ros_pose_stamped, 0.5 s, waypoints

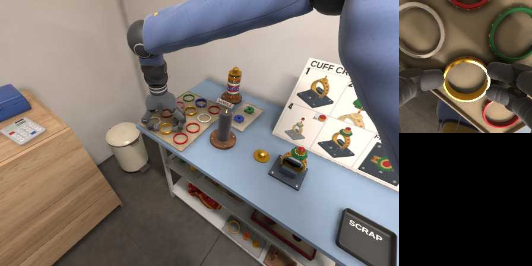R 616 306 14, 1 -1 -100, 36 -93 1, 49, tips 0 -36 163, 15 34 162, -15 36 163. Camera 134 22 531, 68 20 -71, 28 -96 0
pose: {position: {x: 0.6161, y: 0.3060, z: 0.0142}, orientation: {x: 0.983, y: 0.183, z: 0.002, w: 0.004}}
gripper: {position: 0.0489}
thumb: {thumb_x: 0.0000, thumb_y: -0.0364, thumb_z: 0.1628}
index: {index_x: 0.0152, index_y: 0.0339, index_z: 0.1625}
middle: {middle_x: -0.0152, middle_y: 0.0361, middle_z: 0.1631}

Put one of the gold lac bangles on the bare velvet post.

pose: {position: {x: 0.6164, y: 0.3048, z: 0.0374}, orientation: {x: 0.983, y: 0.183, z: 0.002, w: 0.004}}
gripper: {position: 0.0330}
thumb: {thumb_x: 0.0000, thumb_y: -0.0176, thumb_z: 0.1538}
index: {index_x: 0.0152, index_y: 0.0199, index_z: 0.1573}
middle: {middle_x: -0.0152, middle_y: 0.0196, middle_z: 0.1569}
